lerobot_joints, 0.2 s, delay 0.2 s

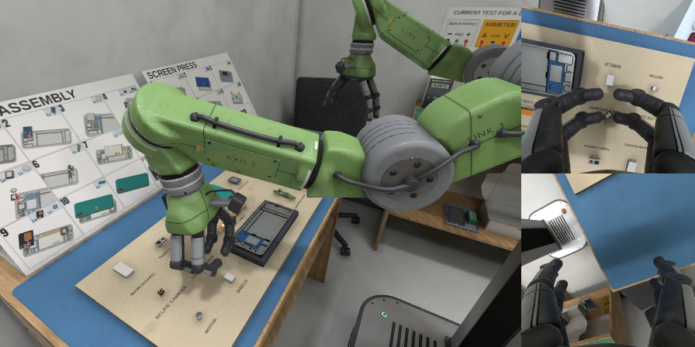R joints 1 -38 89 68 107 163 127, 418 -199 982, 0 2 -100, 93 -37 0, 126, tips 18 -74 147, 18 74 147, -18 74 147, -18 -74 147. L joints 22 19 24 62 110 157 9, 490 378 866, -21 -4 -98, -17 99 0, 12, tips 18 14 131, 18 -14 131, -18 -14 131, -18 15 130. Torso joints 747. Base. Camera 264 616 1239, 42 -74 -53, -87 -49 0
{"right_j1.pos": 1.1, "right_j2.pos": -38.2, "right_j3.pos": 88.7, "right_j4.pos": 67.7, "right_j5.pos": 107.3, "right_j6.pos": 163.5, "right_j7.pos": 127.2, "right_grip.pos": 100, "right_thumb_x.pos": 18.4, "right_thumb_y.pos": -73.8, "right_thumb_z.pos": 146.7, "right_index_x.pos": 18.4, "right_index_y.pos": 73.7, "right_index_z.pos": 146.7, "right_middle_x.pos": -18.4, "right_middle_y.pos": 73.6, "right_middle_z.pos": 146.7, "right_ring_x.pos": -18.4, "right_ring_y.pos": -73.6, "right_ring_z.pos": 146.7, "left_j1.pos": 22.3, "left_j2.pos": 18.5, "left_j3.pos": 24.0, "left_j4.pos": 61.6, "left_j5.pos": 109.6, "left_j6.pos": 156.5, "left_j7.pos": 8.9, "left_grip.pos": 9, "left_thumb_x.pos": 18.4, "left_thumb_y.pos": 13.8, "left_thumb_z.pos": 130.7, "left_index_x.pos": 18.4, "left_index_y.pos": -13.8, "left_index_z.pos": 130.6, "left_middle_x.pos": -18.4, "left_middle_y.pos": -14.0, "left_middle_z.pos": 130.6, "left_ring_x.pos": -18.4, "left_ring_y.pos": 14.5, "left_ring_z.pos": 130.5, "t1.pos": 746.9, "forward.pos": 0.0, "left.pos": 0.0, "turn_left.pos": 0.0}

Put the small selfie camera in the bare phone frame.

{"right_j1.pos": 1.1, "right_j2.pos": -38.2, "right_j3.pos": 88.7, "right_j4.pos": 67.7, "right_j5.pos": 107.3, "right_j6.pos": 163.5, "right_j7.pos": 127.1, "right_grip.pos": 100, "right_thumb_x.pos": 18.4, "right_thumb_y.pos": -73.8, "right_thumb_z.pos": 146.7, "right_index_x.pos": 18.4, "right_index_y.pos": 73.6, "right_index_z.pos": 146.7, "right_middle_x.pos": -18.4, "right_middle_y.pos": 73.6, "right_middle_z.pos": 146.7, "right_ring_x.pos": -18.4, "right_ring_y.pos": -73.6, "right_ring_z.pos": 146.7, "left_j1.pos": 27.8, "left_j2.pos": 31.3, "left_j3.pos": 7.4, "left_j4.pos": 64.2, "left_j5.pos": 121.7, "left_j6.pos": 151.7, "left_j7.pos": 49.8, "left_grip.pos": 9, "left_thumb_x.pos": 18.4, "left_thumb_y.pos": 13.8, "left_thumb_z.pos": 130.7, "left_index_x.pos": 18.4, "left_index_y.pos": -14.0, "left_index_z.pos": 130.7, "left_middle_x.pos": -18.4, "left_middle_y.pos": -13.9, "left_middle_z.pos": 130.4, "left_ring_x.pos": -18.4, "left_ring_y.pos": 14.6, "left_ring_z.pos": 130.3, "t1.pos": 746.9, "forward.pos": 0.0, "left.pos": 0.0, "turn_left.pos": 0.0}
